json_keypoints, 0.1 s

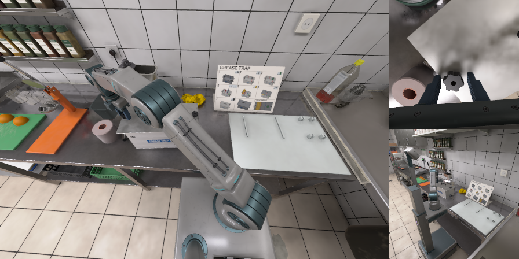R 437 540 193, 0 0 -100, -44 -90 0, 46. Base. Head 3 54. Camera -4 154 706, 58 3 -81, 5 -100 0
{"arm": {"points": [436.9, 540.2, 313.3, 451.1, 569.7, 193.2, 422.0, 510.3, 193.4]}, "base": [0.0, 0.0, 0.000], "head": [0.051, 0.948]}

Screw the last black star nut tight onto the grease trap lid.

{"arm": {"points": [436.9, 540.4, 337.4, 451.2, 570.0, 217.4, 422.1, 510.6, 217.5]}}
